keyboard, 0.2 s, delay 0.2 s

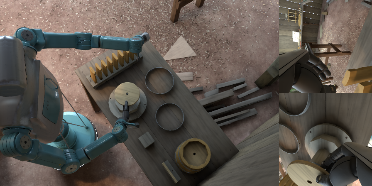R -47 1515 502, 6 0 100, -1 100 0, 5, tips 15 35 124, 22 54 125, 4 55 125. L 17 1469 893, -40 79 47, -82 -7 -57, 22, tips 15 -28 124, 21 -65 125, 4 -65 125. Base. Camera 1683, 2 94 35, 100 -2 0

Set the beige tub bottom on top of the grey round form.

R> x5
